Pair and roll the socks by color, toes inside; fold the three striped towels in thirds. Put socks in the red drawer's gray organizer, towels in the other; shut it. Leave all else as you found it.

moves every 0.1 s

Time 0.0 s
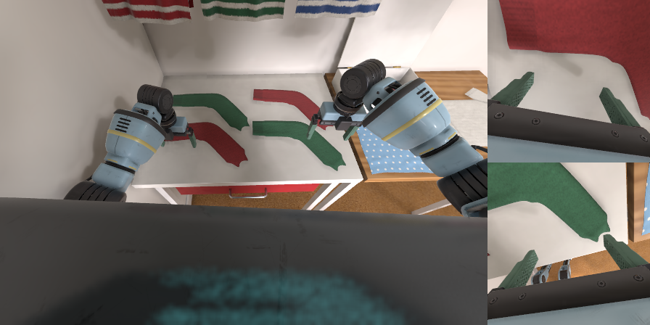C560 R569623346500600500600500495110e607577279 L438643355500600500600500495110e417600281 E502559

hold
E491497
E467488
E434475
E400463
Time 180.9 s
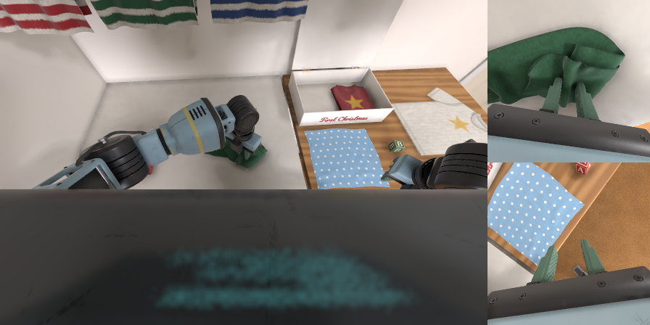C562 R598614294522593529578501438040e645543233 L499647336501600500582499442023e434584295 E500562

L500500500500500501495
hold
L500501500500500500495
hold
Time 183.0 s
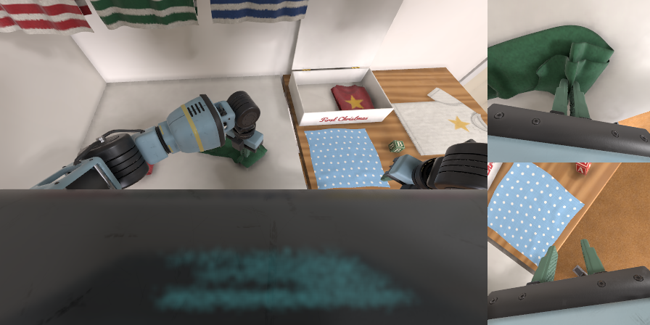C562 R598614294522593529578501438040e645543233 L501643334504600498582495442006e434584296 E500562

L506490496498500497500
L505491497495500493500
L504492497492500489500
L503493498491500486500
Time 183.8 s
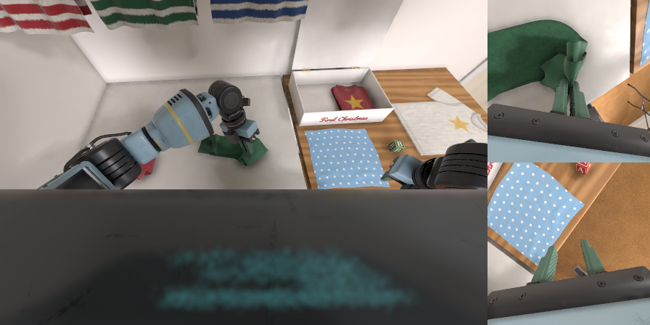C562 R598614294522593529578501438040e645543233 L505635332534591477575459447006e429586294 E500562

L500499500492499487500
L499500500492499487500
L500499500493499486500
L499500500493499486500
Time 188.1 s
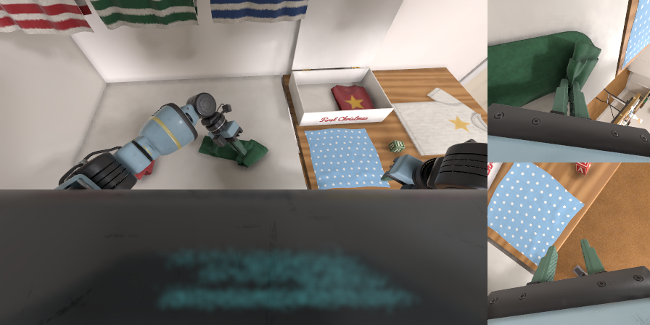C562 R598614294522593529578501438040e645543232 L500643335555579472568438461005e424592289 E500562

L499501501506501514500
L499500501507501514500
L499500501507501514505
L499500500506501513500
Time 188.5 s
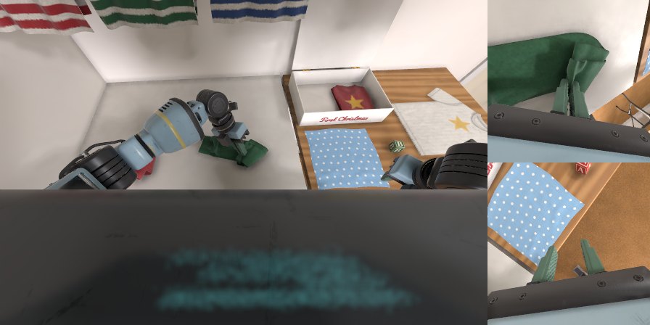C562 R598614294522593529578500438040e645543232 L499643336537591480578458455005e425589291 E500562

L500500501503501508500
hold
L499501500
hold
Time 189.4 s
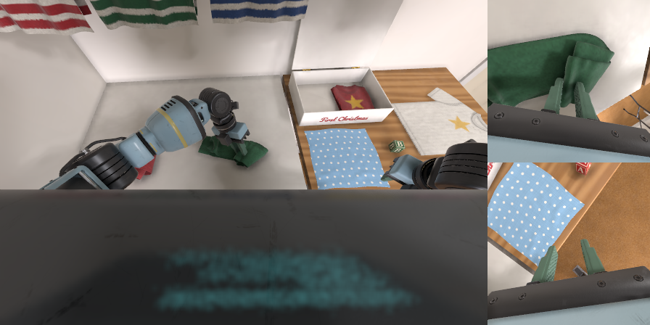C562 R598614294522593529578501438040e645543232 L498644336533592481580462454020e426588292 E500562

L493501504500500500529
L493501504
L494501503
L496501502
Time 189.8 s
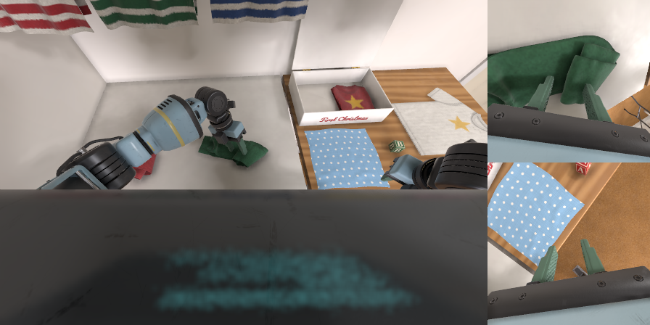C562 R598614294522593529578501438040e645543232 L495644338533592481580462454049e425587292 E500562

hold
hold
hold
L499495501503500504500
L497489502505500508500e498490507
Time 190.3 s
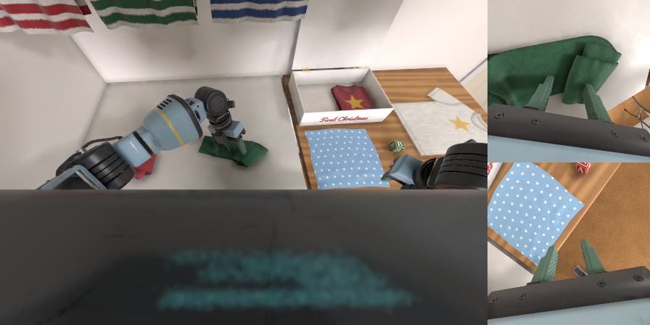C562 R598614294522593529578500438040e645543232 L495643338531593482581464453049e425587292 E500562

L496486503506500510500
L497488502505500510500
L504491498505501509500
L511492494504502507500
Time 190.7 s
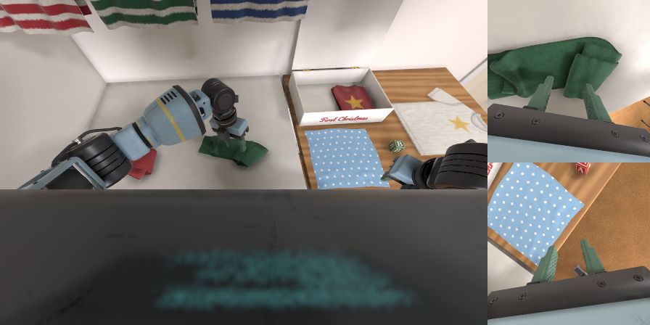C562 R598614294522593529578500438040e645543232 L494639339519598490584478451049e425583296 E500562

L514493492503502506500
L513494491503501506500
L514495491504502506500
L514494491504502506500
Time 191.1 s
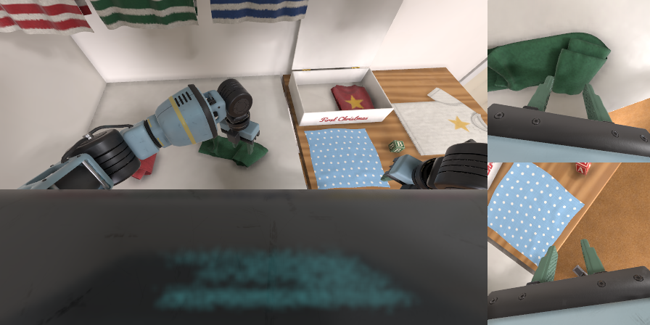C562 R598614294522593529578500438040e645543232 L499636335509599495585489448049e430582297 E500562

L514493492504502506500
L512494492503501506500
L508497495
L502499498
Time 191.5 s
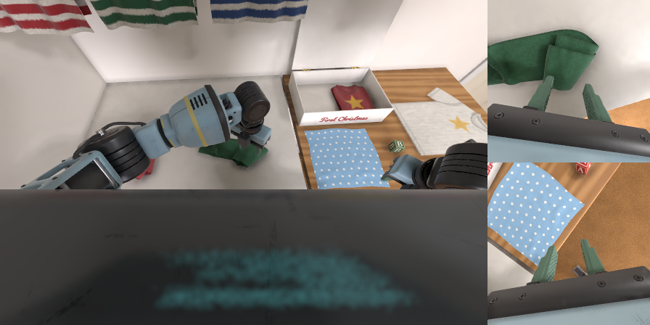C562 R598614294522593529578501438040e645543233 L505634332501600500584499446049e436580298 E500562

hold
L500500500
L499501501500500500495
L492503504500497501500
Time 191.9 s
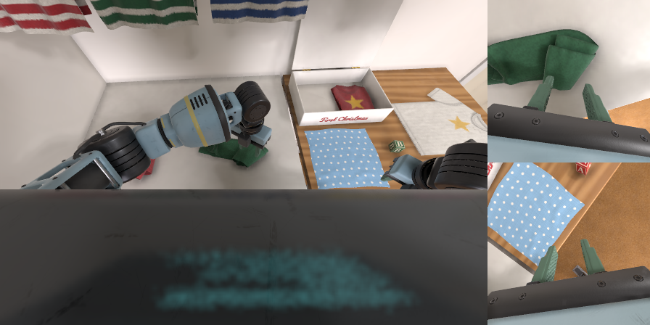C562 R598614294522593529578501438040e645543232 L505634332501600500584499446045e436580298 E500562

L484504508501494501495
L480505510501492501500
L480506511500492501495
L481506511500492501500
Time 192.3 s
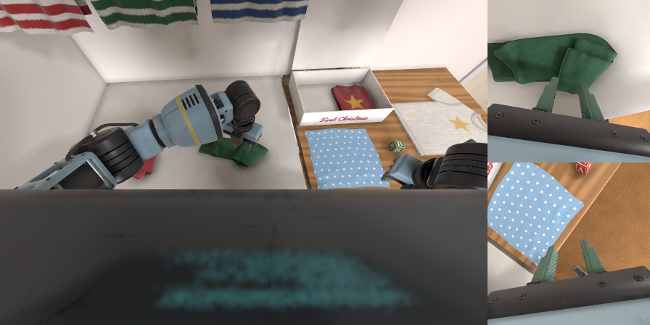C562 R598614294522593529578500438040e645543232 L497636336499600500589501455035e431581297 E500562

L480505510501492501495
L480505510501492501500
L480506510500492501495e490498500
L482509510500492502500
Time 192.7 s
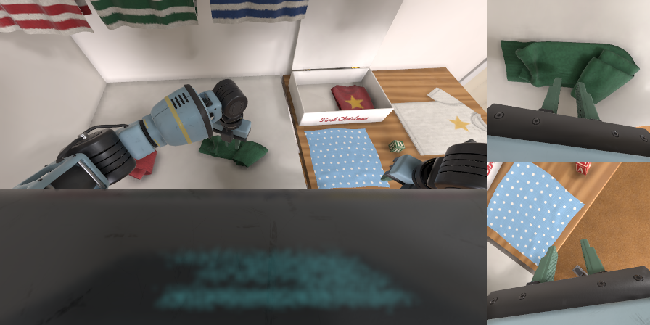C562 R598614294522593529578501438040e645543232 L489638340498600501594503466025e427581297 E500562

L483512509501493502495
L484514508501493502500
L485513508501493502495
L491508505
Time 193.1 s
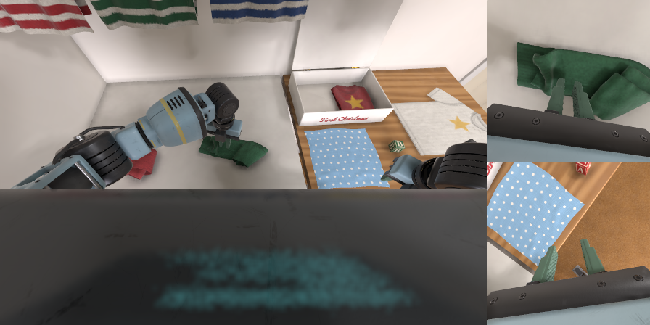C562 R598614294522593529578500438040e645543232 L482644344494600502597506476015e425582296 E500562

L497503501500499501495
hold
L501500500500500500497
L500500500
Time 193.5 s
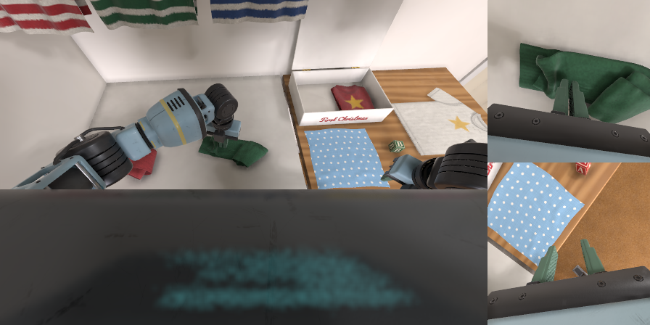C562 R598614294522593529578501438040e645543233 L481644345494600501597507477004e425582296 E500562

L500502500500500500497
L500507500
L500511500
L500512500
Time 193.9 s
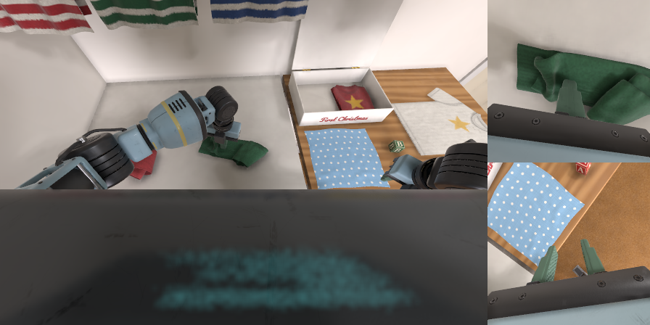C562 R598614294522593529578500438040e645543232 L481647345494600501597507477000e426583295 E500562

L500509500
hold
hold
hold
hold
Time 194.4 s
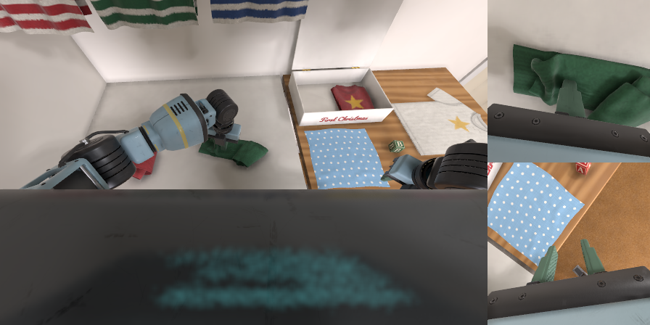C562 R598614294522593529578501438040e645543233 L481649345494600502597507477000e426584295 E500562

L496501500500500500540
L492501501500500499540
L490501502500500499540
L491501502500500500540
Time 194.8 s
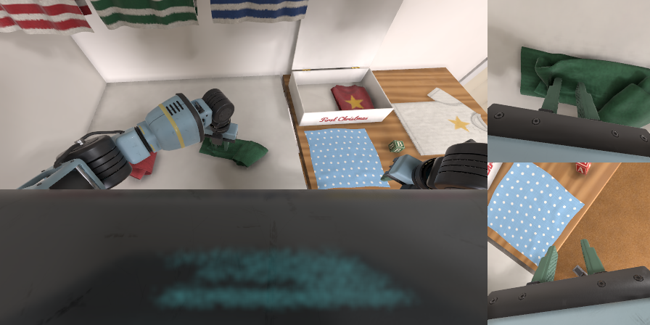C562 R598614294522593529578501438040e645543233 L479649345495600502597506477032e424584295 E500562

L491502502500500500540
L490502502499500499533
L491502501
L491502501
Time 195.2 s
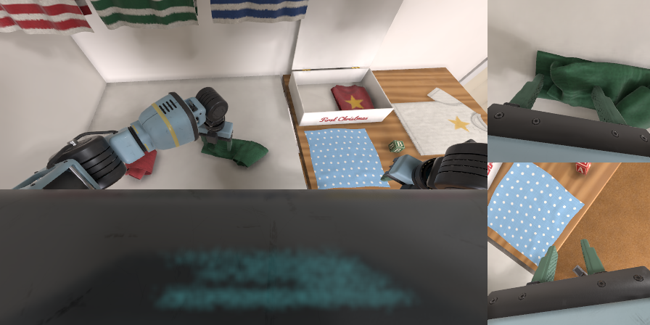C562 R598614294522593529578500438040e645543233 L475649346496600501597504477080e421584294 E500562

L490501502
L489501502
hold
hold
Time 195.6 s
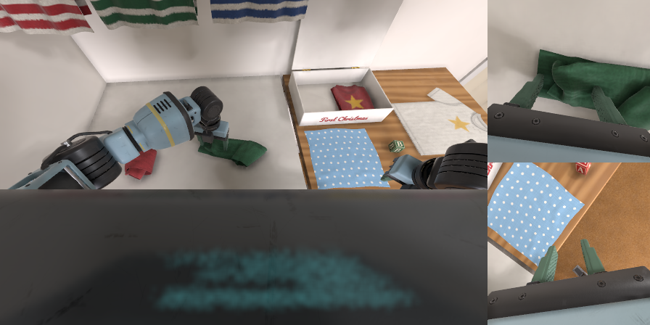C562 R598614294522593529578501438040e645543233 L472648347496600501597504477080e419584294 E500562

hold
hold
L499493500
L500485500
L501480500
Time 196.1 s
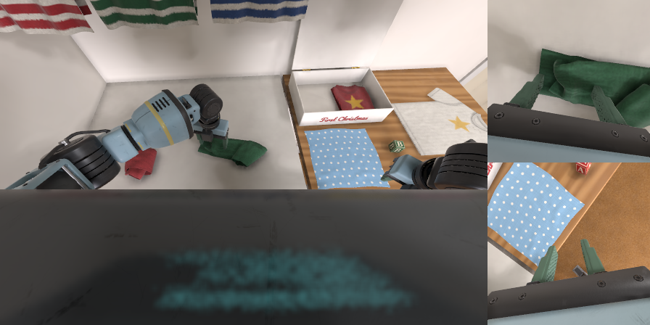C562 R598614294522593529578500438040e645543232 L472646347496600501597505477080e418583294 E500562

L504481499e497491505
L513486496501504501500
L522492493501509502500
L527495491501511503500
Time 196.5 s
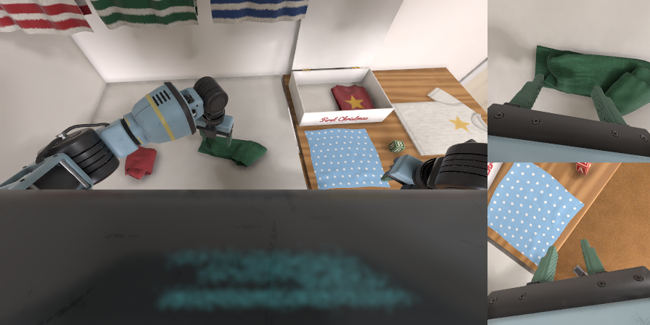C562 R598614294522593529578500438040e645543232 L477639345494600502596506471080e420580296 E500562

L526495491501511504500
L526495491501511503500
L526495491501510503500
L526495491502510503500
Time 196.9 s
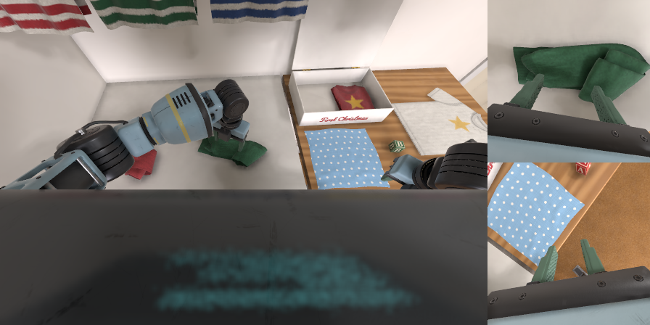C562 R598614294522593529578500438040e645543232 L488637341490599505589511457080e428579298 E500562

L526494492502511503500
L526494491501511503500
L525495492501510503500
L516498495
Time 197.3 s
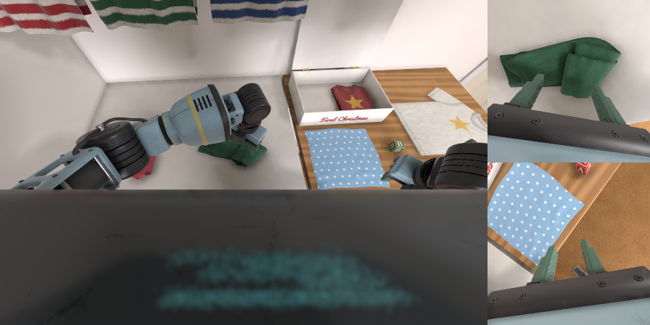C562 R598614294522593529578500438040e645543232 L499635337487599510581517443080e437578299 E500562

hold
hold
hold
L500500500500501500500
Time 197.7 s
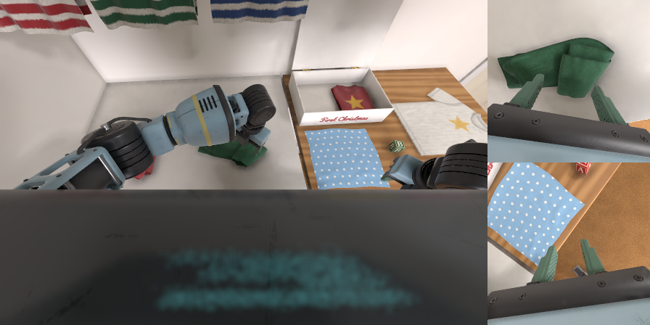C562 R598614294522593529578500438040e645543232 L500635337486599510580517442080e438578299 E500562

L503501499501501500495
L507503498502502502500
L510505497502502503495e512497501
L510506498502502503500
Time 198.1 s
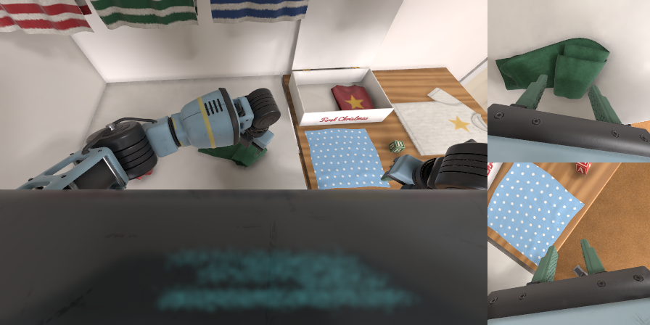C562 R598614294522593529578500438040e645543232 L503636336484598512578520441069e441578299 E500562

L510506498502502503495
L511506497502502503500
L511506497503502503495
L511506497503503503500
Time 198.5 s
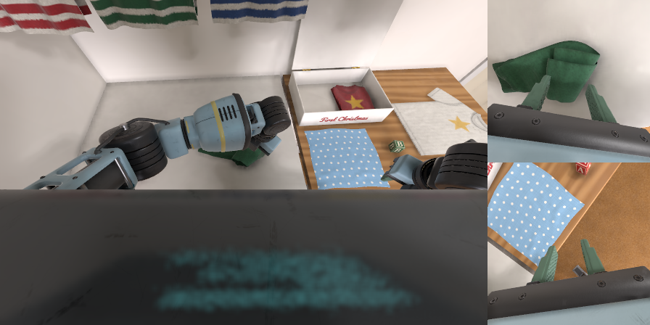C562 R598614294522593529578500438040e645543232 L507638335480597516575526439059e447578298 E500562

L511506498502503503495
L510506498502502503500
L507508498502501502495
L502511500
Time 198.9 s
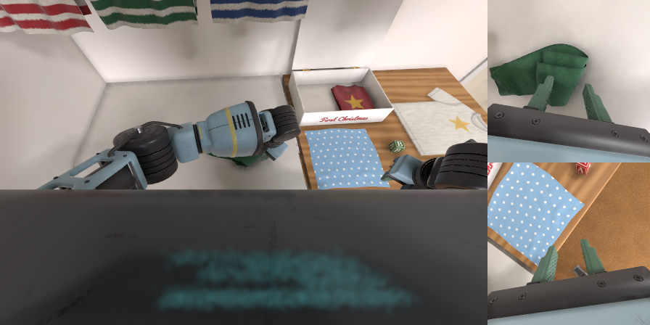C562 R598614294522593529578500438040e645543232 L511641334477595520572530438049e453578297 E500562

L497514503500501500494
L496515504
L497512502500500500500
L499506501
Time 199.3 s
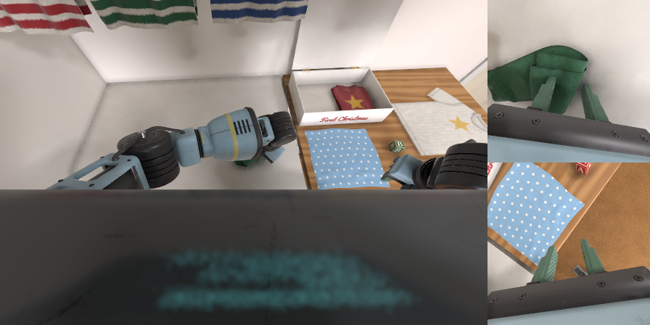C562 R598614294522593529578500438040e645543232 L511647335477595520572530437043e453580296 E500562

hold
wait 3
L499500500500500500495
L499501501
L499501501500500500495
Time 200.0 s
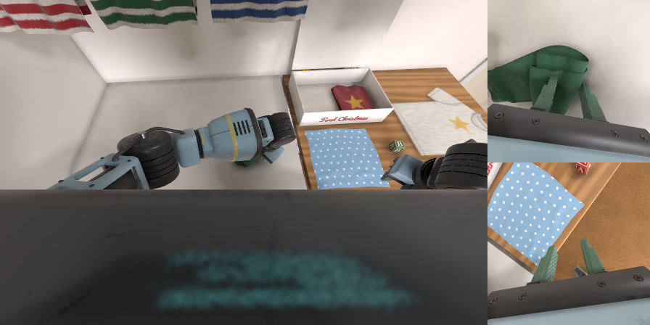C562 R598614294522593529578501438040e645543232 L510648335477595520572531437038e453580296 E500562

L499501501500500500495
L499502501
L499502501500500500495
hold
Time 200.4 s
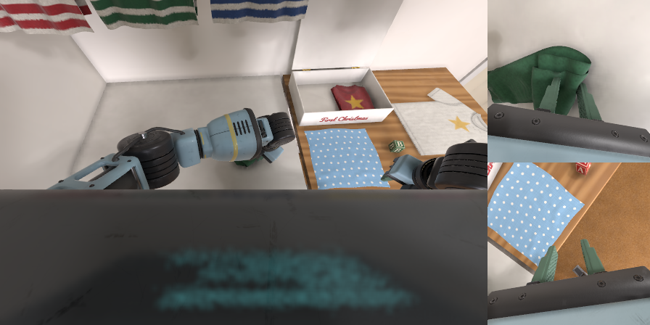C562 R598614294522593529578501438040e645543232 L510648336477595521572531438029e453581296 E500562

L500501500500500499495
L500501500
L500501500500500500495
hold
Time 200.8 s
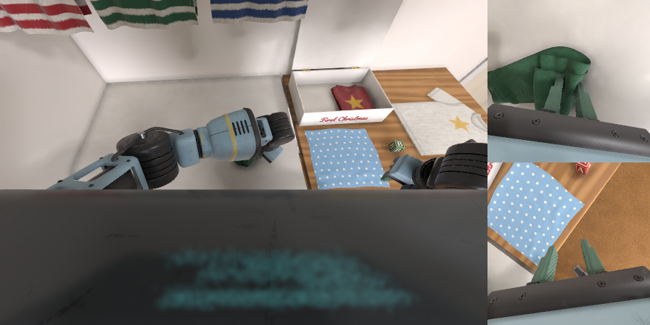C562 R598614294522593529578500438040e645543232 L510648336477595521572531438020e453581296 E500562

L500502499499500500495
hold
L500502499500500499495
hold
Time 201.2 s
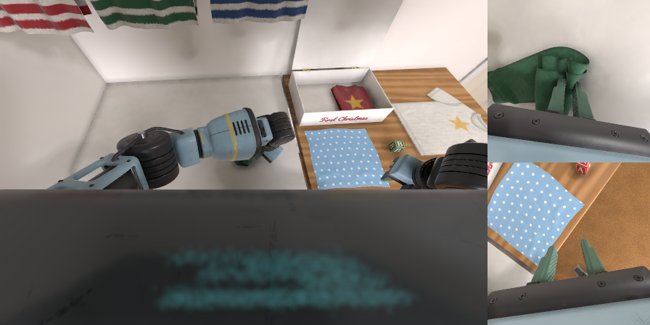C562 R598614294522593529578500438040e645543232 L510648336477595521572531438013e453581296 E500562

L500502499499500500496
hold
L501502499499500500497
hold
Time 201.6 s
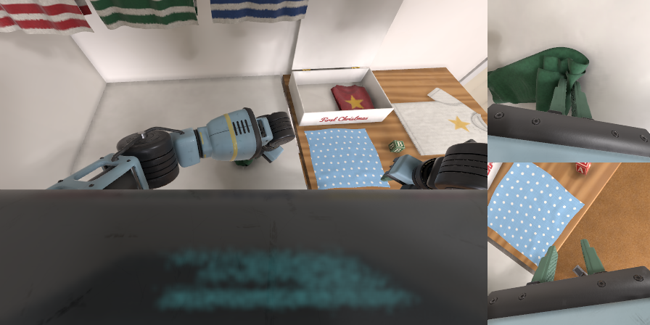C562 R598614294522593529578500438040e645543232 L510648336477595521572531437010e453580296 E500562

L500502499
hold
L500502500500500500497
L499501500499499499500
L497497500497498497500
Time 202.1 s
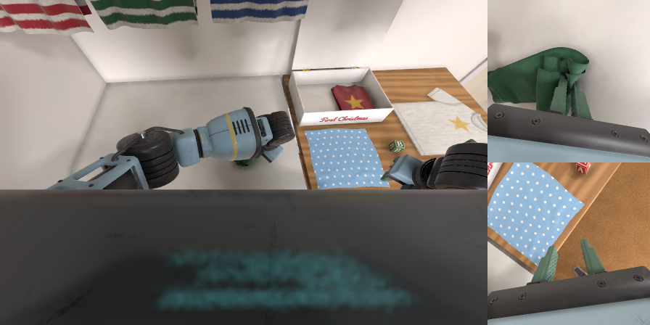C562 R598614294522593529578501438040e645543232 L509647336478595520572530438009e453580296 E500562

L495493501496496494500
L493491502495495493500
L493490502495495494500
L493489502495496494500
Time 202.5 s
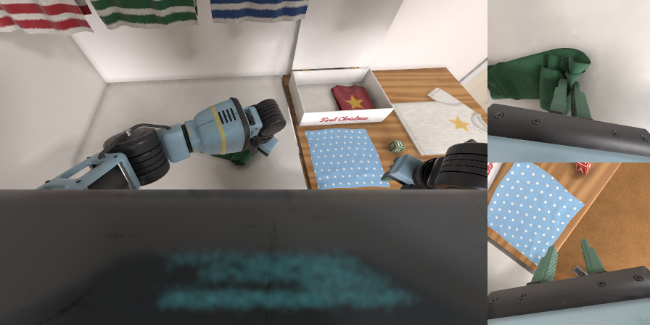C562 R598614294522593529578501438040e645543232 L507643337485598512579519441009e447580297 E500562

L494489502495495493500
L495491502494495491500
L495493502494495490500
L495494502493494489500e481501500
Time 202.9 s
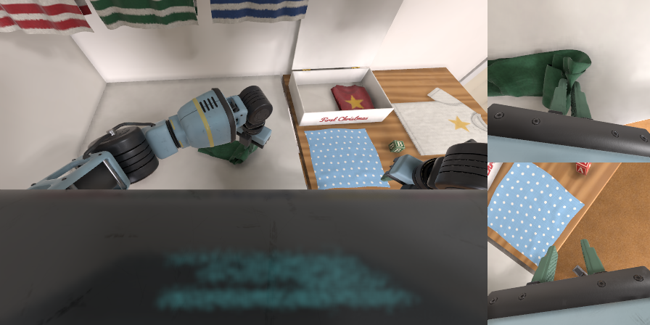C562 R598614294522593529578501438040e645543232 L504640338496600504584505445009e440580298 E500562

L495494501493494488500e481501499
L495493502493494488500
L496493502493494488500
L496495501493494488497
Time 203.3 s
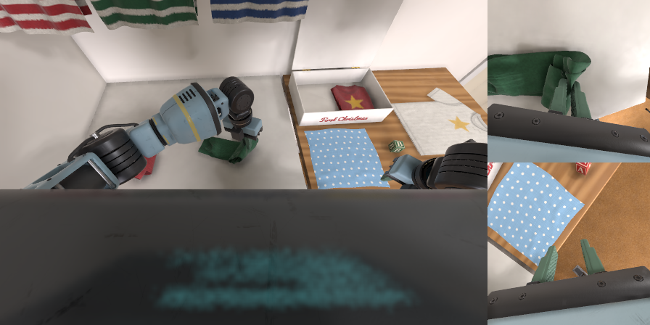C562 R598614294522593529578501438040e645543233 L502637339516598492587482455009e433582297 E500562

L496494502494495488500
L497496501494496487500
L498498500494496486500
L498499500494496485500
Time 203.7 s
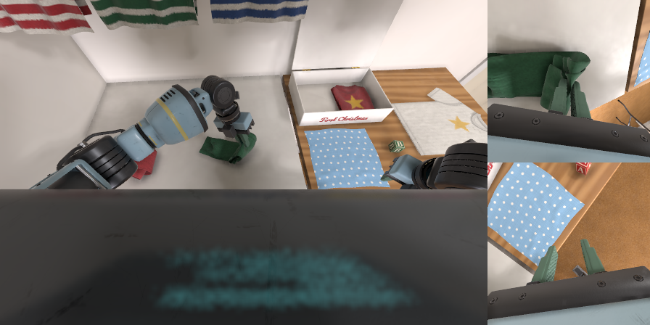C562 R598614294522593529578501438040e645543233 L501635339533593486585464462008e427585295 E500562

L498499500494497485500
L498499501495497485500
L499499501495497485500
L498499500494497485500
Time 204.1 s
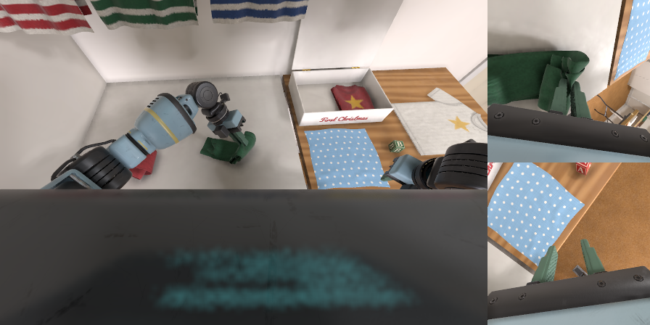C562 R598614294522593529578501438040e645543232 L500634339556581480575441470008e422589291 E500562

L498498500494497485500
L498498501495497485500
L498498500495497485500
L498498501494497485500
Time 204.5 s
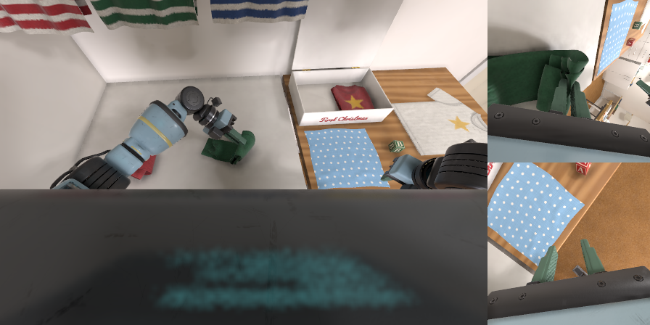C562 R598614294522593529578501438040e645543232 L499633340573564477561423479008e420593287 E500562

L498498501494497486500
L499499500497498491500
hold
hold
hold
